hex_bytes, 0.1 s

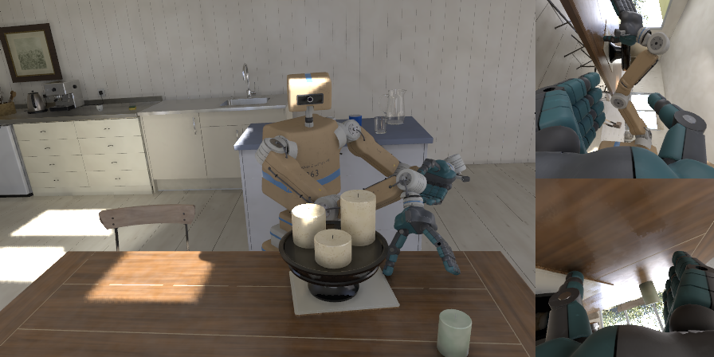R 398 687 1033, -9 78 -63, 85 -27 -45, 156, tips 0 -93 181, 43 94 183, 14 94 183, -14 94 183, -43 94 183. L 546 596 1438, -75 5 -66, -3 -100 -5, 84, tips 0 57 180, 43 -53 184, 14 -53 184, -14 -53 184, -43 -53 184. Camera 736, -3 34 94, 100 7 0

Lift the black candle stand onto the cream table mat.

8018018008008008000008007EF7FB8008008008008008008008008008008008008008007FF800800800766800800800800800800800800800800800800800800800
